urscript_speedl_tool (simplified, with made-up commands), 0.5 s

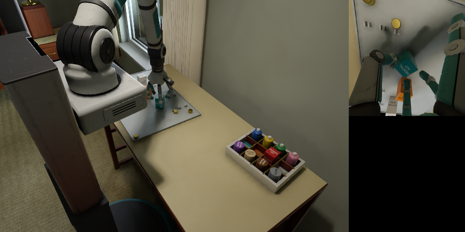R -81 712 1026, 0 100 0, -99 0 17, 64, tips 0 -40 147, 112 -37 129, 24 32 147, -23 32 147, -112 -36 130. Base. Camera 799, 0 64 77, 100 0 0

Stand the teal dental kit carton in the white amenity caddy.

speedl(in_tool([-0.001, 0.000, 0.012, 0.00, 0.00, 0.00]), a=5)
rq_move(151)
set_thumb([0.000, 0.000, 0.000])
set_index([0.000, 0.000, 0.000])
set_middle([0.000, 0.000, 0.000])
set_ring([0.000, 0.000, 0.000])
set_little([0.000, 0.000, 0.000])
set_base([0.000, 0.000, 0.000])
